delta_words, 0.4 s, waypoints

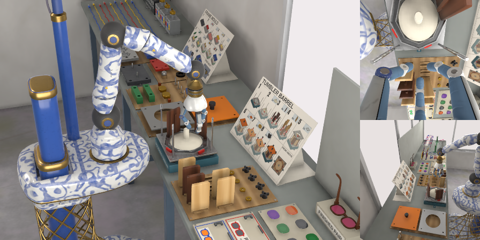R 64 1138 1774, 2 100 2, 97 -2 -24, 34, tips 0 -25 147, 22 13 146, -21 12 146. Base. Camera 1349, 0 53 85, 100 0 0

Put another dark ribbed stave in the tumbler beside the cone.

R left 8 down 8 near 52 tipnear 1 ccw 42 open 1t500500500i500500500m500500500 B500500500
